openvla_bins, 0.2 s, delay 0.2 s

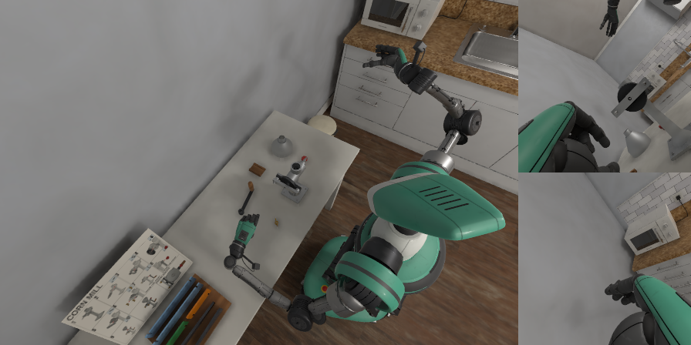R 419 -429 945, -76 -30 57, 58 -72 39, 96, tips 15 -12 123, 21 106 124, 4 106 125, -13 107 122, -28 104 102. L -12 211 1150, 31 -35 89, -30 85 44, 11, tips 15 -29 124, 15 -65 125, 6 -44 74, -10 -40 66, -21 -39 60. Base. Camera 1257, -9 -51 -86

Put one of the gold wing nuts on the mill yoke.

128 128 128 128 128 128 255 128 128 128 128 128 128 128 128 128 128 128 128 128 128 128 111 142 133 108 112 137 29 128 128 128 128 128 128 128 128 128 128 128 128 128 128 128 128 128 128
